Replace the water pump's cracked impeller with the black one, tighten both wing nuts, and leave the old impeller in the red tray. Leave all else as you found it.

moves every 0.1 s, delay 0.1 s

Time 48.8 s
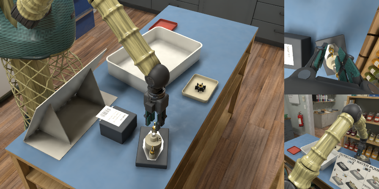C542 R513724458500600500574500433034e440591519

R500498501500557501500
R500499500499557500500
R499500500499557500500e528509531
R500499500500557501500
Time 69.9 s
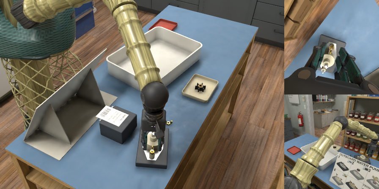C542 R510720429500600500400500506040e466614530

R499511500500504500500
R500516500500504500500
R500515501500503499500
R500510501
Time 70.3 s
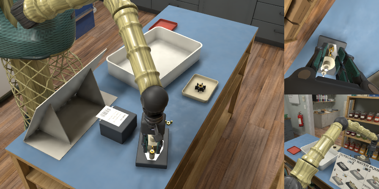C542 R510723428499600500401499510034e467617529

R499504501
hold
hold
R500499500500500500466
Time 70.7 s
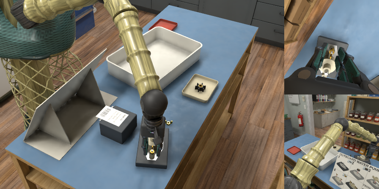C542 R510727429500600500401500512034e467618529

hold
hold
R499499501
hold
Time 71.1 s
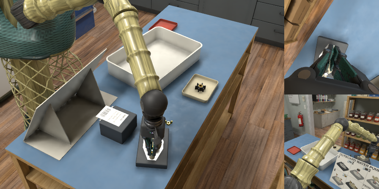C542 R510727428500600500401500512003e467618529

hold
R500499501500496500500
R500499501499477500500
R499499501499457500500e489490491
R499499501500448500500
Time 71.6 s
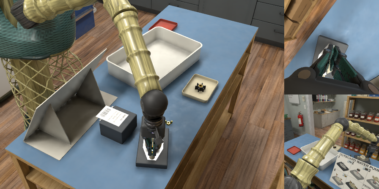C542 R510727428500600500400500499003e466617527

R499499502500447499500
R499499502500447499500
R499499502500447499500e482489484
R499499502500447499500
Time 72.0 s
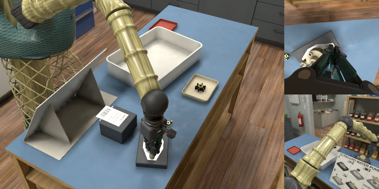C542 R510727428500600500430500429003e459612521

R499499502500447499500
R499499502500448499500
R499499501501447499500
R499499501501446499500e477495479
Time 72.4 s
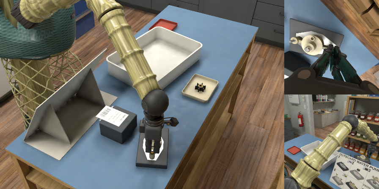C542 R510727428499600499500499400003e450608514

R499499501501447499500
R499499501501447499500
R499499501501448499500
R499499501501448499500
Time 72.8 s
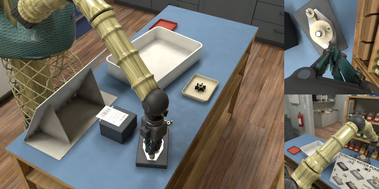C542 R510727429499600499572500430003e441607506

R499499501501453499500e478502481
R499499501501471499500
hold
R500499501
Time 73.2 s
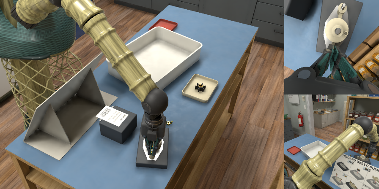C542 R510727429500600499599500486003e433607499

hold
R500499501501500500528
hold
hold
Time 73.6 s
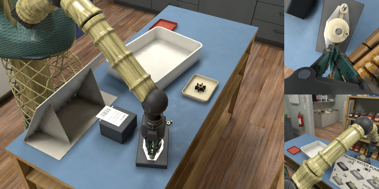C542 R510727429500600499599500488009e433607499

hold
R500498501501503500500
R500496501500515500500
R499495501500529500500
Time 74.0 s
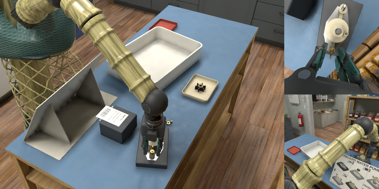C542 R510727429500600500599500483034e433607498

R500493501500543500500
R499493501500553501500e523496522
R500494501500556501500e526498525
R501496501499557500500e525500524
